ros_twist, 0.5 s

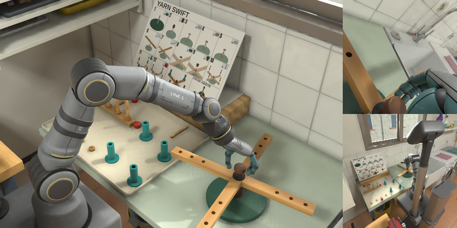R 488 -246 134, -1 1 -100, 47 -88 -1, 43, tips 13 12 105, 18 67 106, 3 67 105. Base. Camera -265 -717 991, 57 56 -61, 70 -72 0

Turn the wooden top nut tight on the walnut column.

twist: {linear: {x: -0.001, y: 0.000, z: -0.001}, angular: {x: 0.00, y: 0.00, z: 1.51}}
gripper: {position: 0.043}
thumb: {thumb_x: 0.000, thumb_y: 0.000, thumb_z: 0.000}
index: {index_x: 0.000, index_y: 0.000, index_z: 0.000}
middle: {middle_x: 0.000, middle_y: 0.000, middle_z: 0.000}
cmd_vel: {linear: {x: 0.000, y: 0.000}, angular: {z: 0.000}}
